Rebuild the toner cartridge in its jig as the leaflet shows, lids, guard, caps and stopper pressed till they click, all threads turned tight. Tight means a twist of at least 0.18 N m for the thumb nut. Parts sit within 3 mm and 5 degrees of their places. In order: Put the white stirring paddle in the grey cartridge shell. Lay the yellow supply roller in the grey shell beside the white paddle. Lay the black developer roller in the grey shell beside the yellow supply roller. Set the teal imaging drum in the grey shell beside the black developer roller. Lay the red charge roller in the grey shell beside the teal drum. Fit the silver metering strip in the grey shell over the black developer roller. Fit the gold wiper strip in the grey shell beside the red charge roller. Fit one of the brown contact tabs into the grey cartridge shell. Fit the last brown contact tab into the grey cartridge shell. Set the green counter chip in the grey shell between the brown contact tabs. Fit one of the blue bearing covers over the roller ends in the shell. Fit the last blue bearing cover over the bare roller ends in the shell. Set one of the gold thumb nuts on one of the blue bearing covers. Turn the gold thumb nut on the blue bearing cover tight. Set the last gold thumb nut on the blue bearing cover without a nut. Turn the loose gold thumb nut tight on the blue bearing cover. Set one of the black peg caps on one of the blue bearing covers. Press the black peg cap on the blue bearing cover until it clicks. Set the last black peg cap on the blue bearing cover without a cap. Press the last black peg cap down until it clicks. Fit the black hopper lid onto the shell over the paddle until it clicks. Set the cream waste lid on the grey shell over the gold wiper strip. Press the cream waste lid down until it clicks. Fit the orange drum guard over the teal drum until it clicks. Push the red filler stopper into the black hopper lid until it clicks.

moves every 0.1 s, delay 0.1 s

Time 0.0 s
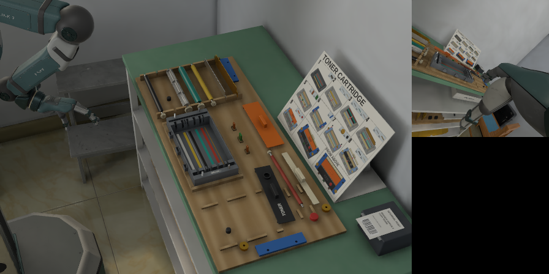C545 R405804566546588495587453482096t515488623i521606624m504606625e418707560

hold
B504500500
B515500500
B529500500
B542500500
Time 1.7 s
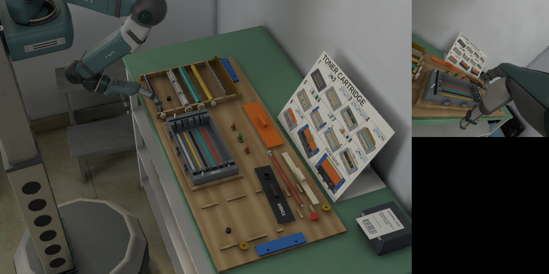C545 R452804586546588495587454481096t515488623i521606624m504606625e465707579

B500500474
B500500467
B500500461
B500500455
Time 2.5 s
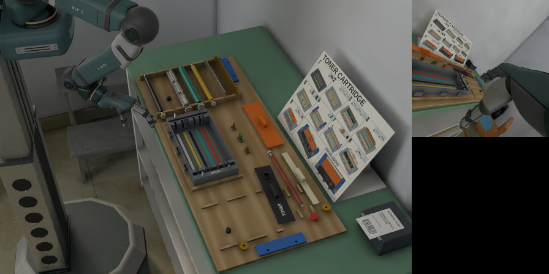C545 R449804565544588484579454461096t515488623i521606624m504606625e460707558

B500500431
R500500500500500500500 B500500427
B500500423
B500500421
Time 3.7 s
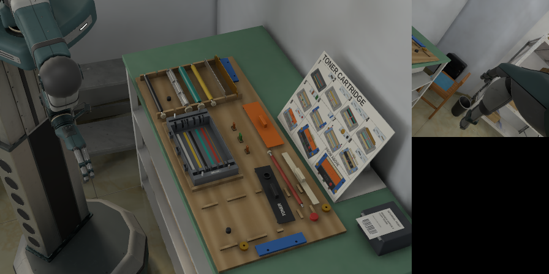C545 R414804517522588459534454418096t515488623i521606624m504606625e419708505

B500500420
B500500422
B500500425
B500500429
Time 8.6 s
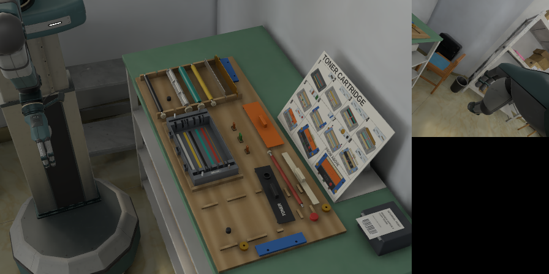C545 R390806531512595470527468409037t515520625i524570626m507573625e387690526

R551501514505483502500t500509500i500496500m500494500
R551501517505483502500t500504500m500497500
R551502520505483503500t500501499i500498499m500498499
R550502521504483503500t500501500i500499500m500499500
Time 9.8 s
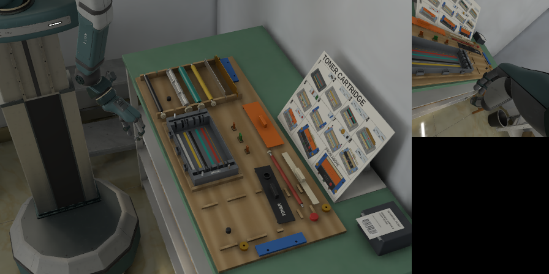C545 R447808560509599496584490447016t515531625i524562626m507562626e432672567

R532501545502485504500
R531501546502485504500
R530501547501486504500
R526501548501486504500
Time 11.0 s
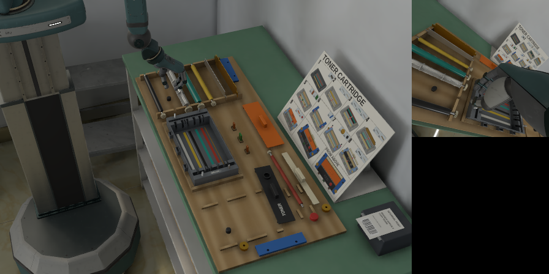C545 R473810622490600499599510509016t515531625i524562626m507562626e441667617

R503502555499487504500
R502502553499488503500
R502501549499490503500
R501500538500493502500
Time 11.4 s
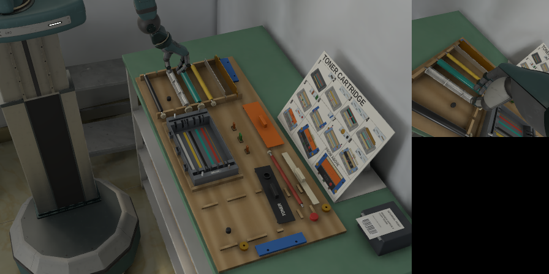C545 R474811647484599495594517530016t515531625i524562626m507562626e438669632

R500500527500495502500
R500500515500497501500
hold
hold
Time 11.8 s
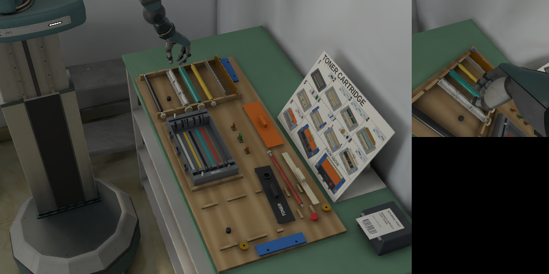C545 R475811658482598493591520537016t515531625i524562626m507562626e436670638

hold
R499502500
R499508500e500509500
R500517500e500517500
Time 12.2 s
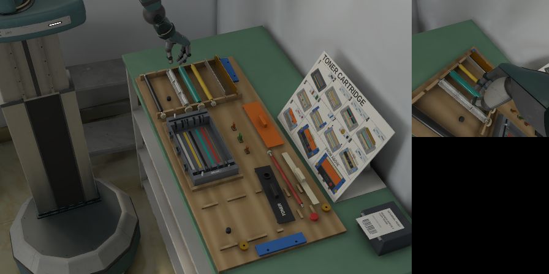C545 R475812659482598493591520537016t515531625i524562626m507562626e436670639

R500523500e500523500
R500525500e501524500
R500523500e501523500
R500517500e500518500
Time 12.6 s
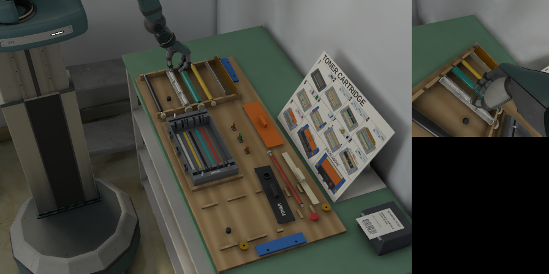C545 R475821659482598493591520537016t515531625i524562626m507562626e436679639

R500510499e498511499
hold
hold
hold
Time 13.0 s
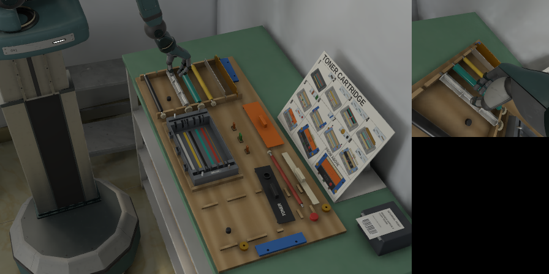C545 R475826659482598493591519537016t515531625i524562626m507562626e436685639

hold
hold
R502502494501501497500
R504504488502502495500
R504505487502503495500
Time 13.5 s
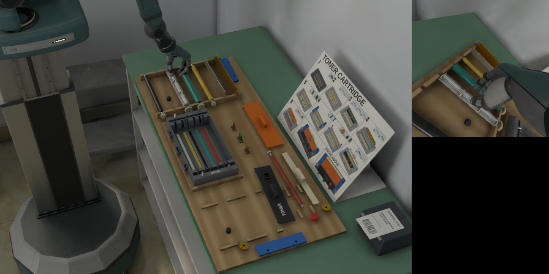C545 R475826658483598493591518537016t515531625i524562626m507562626e436685638

R503504489502502495500
R502502494
R501501497
R500500499500500500500
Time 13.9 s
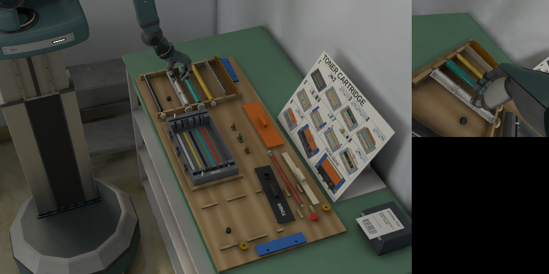C545 R477828654490599496593511534016t515531625i524562626m507562626e438687636

hold
R500502500
R500511499
R500520499
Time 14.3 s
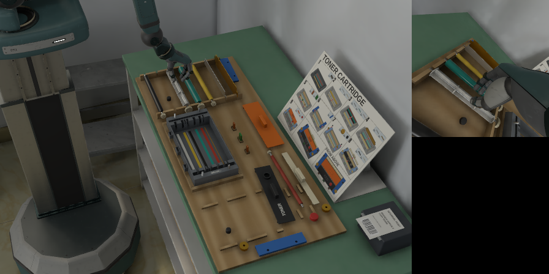C545 R477828654490599496593511534016t515531625i524562626m507562626e438687636

R500521499500500501500
R500516500t500506500i500493500m500494500
R500510500
R500506500t500506500i500493500m500494500
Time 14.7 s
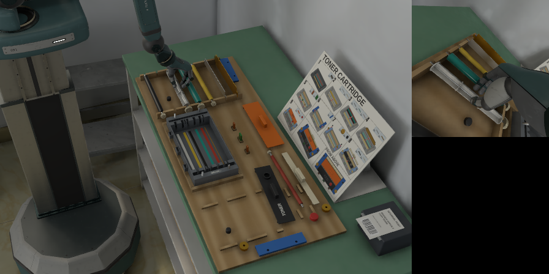C545 R477836654489599496593512534014t515532625i524561626m507561626e439694636

R499504500t500506499i500493499m500494499
Rt500505500m500494500
Rt500502500i499498500m500498500
Rt501516494i497492497m499494497
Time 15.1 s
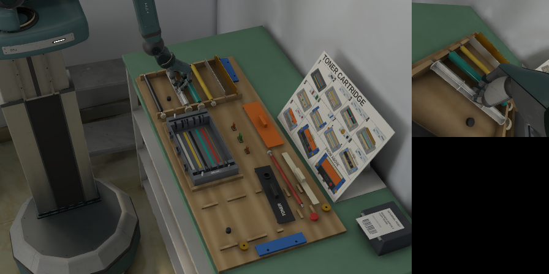C545 R477838654489599496593512534000t515538625i525553626m507553625e440696636

Rt504531484i495485492m498488491
Rt506540475i494479488m498482487
Rt507538476i496478488
Rt507537478m501482489
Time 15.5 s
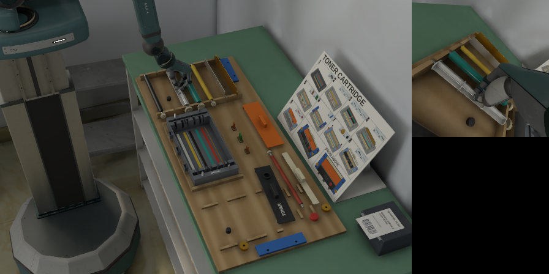C545 R477838654489599496593512534000t514541624i521552625m503552624e440696636

Ri495479489
hold
hold
R500494500
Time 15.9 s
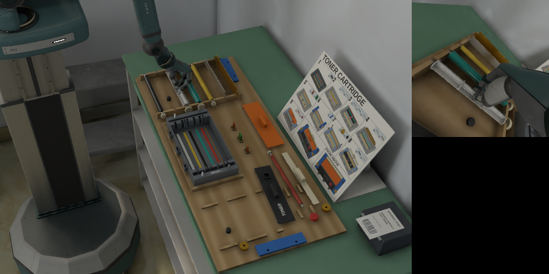C545 R477838654489599496593512534000t515541623i524552625m506552624e440696636

R500488500
R500481500
R500475497
R502470487498501502500
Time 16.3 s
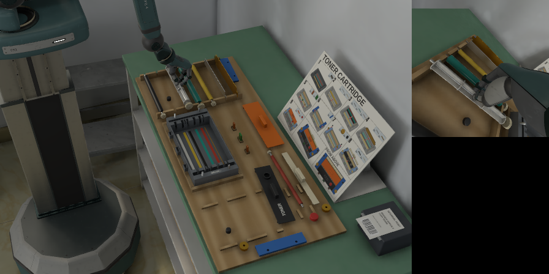C545 R477832654489599496593512534000t515541623i524552625m506552624e439692636

R504469475496501504500
R506477463494501506500
R507487454493501508500
R509495450493501509500
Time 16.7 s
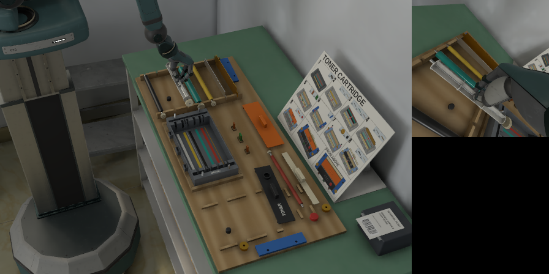C545 R479821641483598490593520532000t515541623i524552625m506552624e438680629

R510498449494501509500
R509499448495501509500
R508499447496501509500
R508499447496501509500
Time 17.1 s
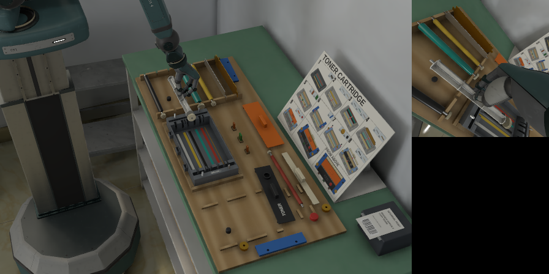C545 R482820620470594482590534528000t515541623i524552625m506552624e440679616

R509499448497500509500
R509500448498500509500
R508500448499500510500
R508500448500500510500
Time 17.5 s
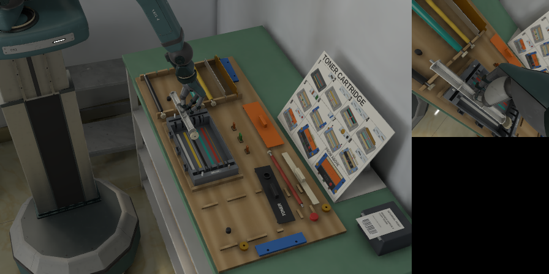C545 R485820598457588479584548526000t515541623i524552625m506552624e441682603

R508501449500500509500
R507506453501499508500
R506511461501499507500
R503516478
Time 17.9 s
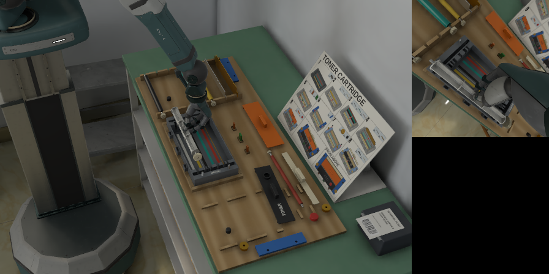C545 R488821577445581479576559527000t515541623i524552625m506552624e442691590

R501517493
R500511499
R500504500500500500500
hold
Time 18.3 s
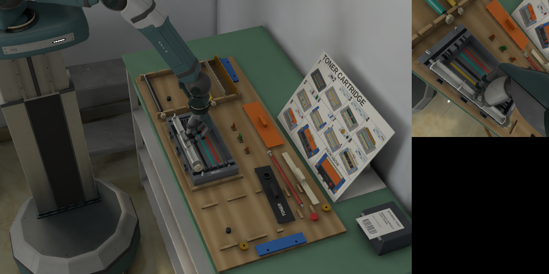C545 R489827573444580479575560527000t515541623i524552625m506552624e442700586

hold
R500501501499500498500
R501502501499500497500
hold
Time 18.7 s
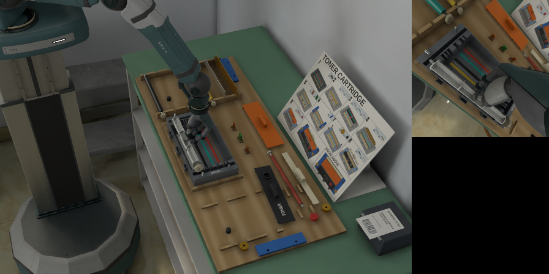C545 R489827573444580479576559527000t515541623i524552625m506552624e443700586

hold
hold
R500501500500501500500
R500503499
R500505499t504536478
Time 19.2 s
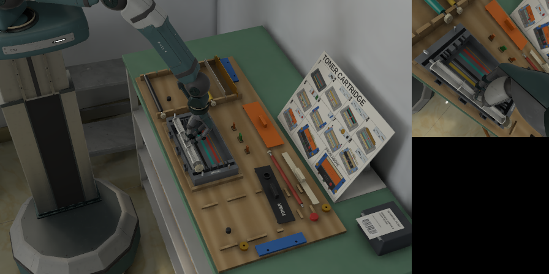C545 R489827573446581479577558527000t515541623i524552625m506552624e443700586

R500505500
R499506500
R500506500
R500505500
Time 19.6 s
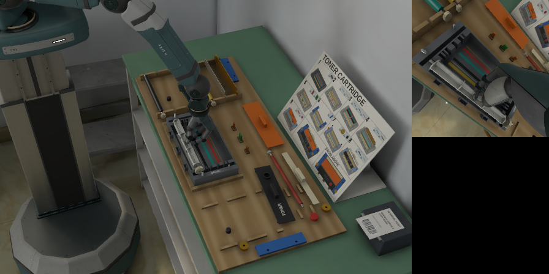C545 R489830573445581479577558526000t515541623i524552625m506552624e443702586

R500505500
R500505500
R500505500
R500505500
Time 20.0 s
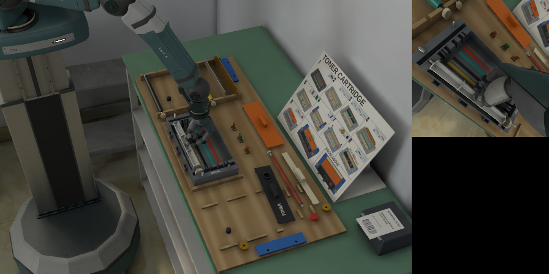C545 R489832573445581479577558526000t515541623i524552625m506552624e443704586

R500505500
R500505500
R500506500
R500506500
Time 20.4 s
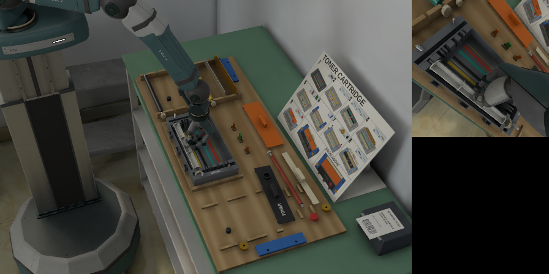C545 R489834573445581479577558526000t515541623i524552625m506552624e443706586

R500505500
R500505500
R500505500
R500504500
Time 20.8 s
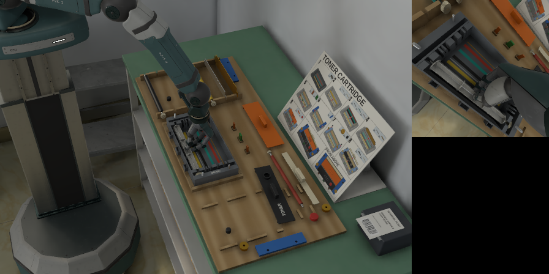C545 R489837573445581479577558526000t515541623i524552625m506552624e443709586

hold
hold
hold
Rt501520492i497489496m499490495
Rt500499500i500499500m500499500
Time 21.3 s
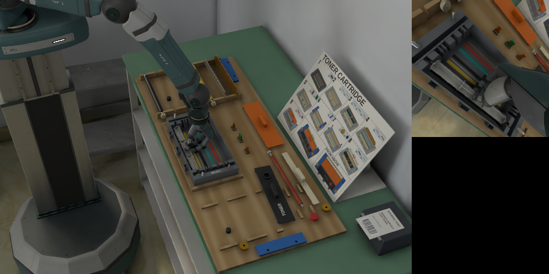C545 R489838573445581479577558526000t515541623i524552625m506552624e443710586

Rt500498500i500502500m500502500
Rt500497500i500505500m500504500
Rt500495500i500508500m500507500
Rt500494500i500507499m500506500
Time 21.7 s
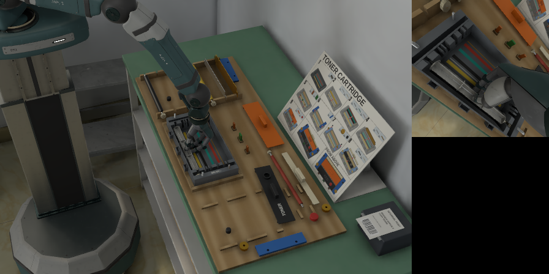C545 R489838573445581479577558526003t515538624i523555626m507556625e443710586

Rt500497500
Ri500501500m500501500
hold
hold
R500495500
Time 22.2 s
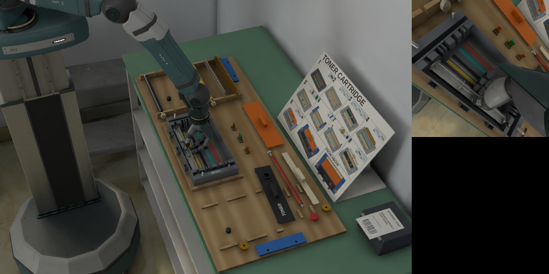C545 R489838573445581479577558526012t515534624i524561625m507560625e443710586

R500489501t500493500i500507500m500507500
R500481501
R501476505500500499500
R506477519499500496500
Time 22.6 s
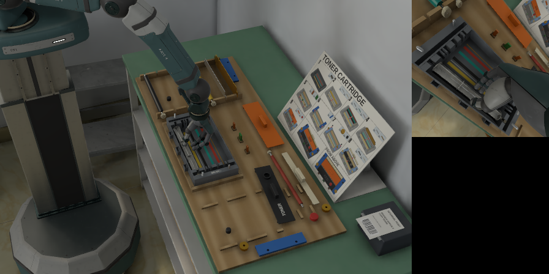C545 R490834573446581479577558526021t515529624i524565625m507565625e443705586

R512482535499500493500
R515490545499500491500
R514498548500500490500
R513501549501500490500
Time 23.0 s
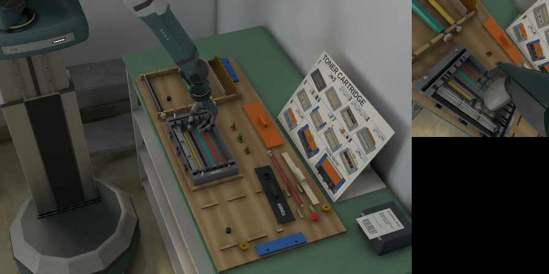C545 R495826589455587478583549526025t515527624i524567625m507567625e444695594

R511502550501500490500
R509501551502499489500
R507501552503499489500
R505501552504500490500
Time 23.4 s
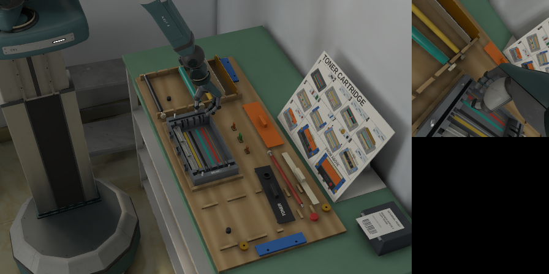C545 R500827607468592479589537527025t515527624i524567625m507567625e444693607

R503502552504500490500
R500502552505499490500
R498502552505499491500
R496502552506499491500
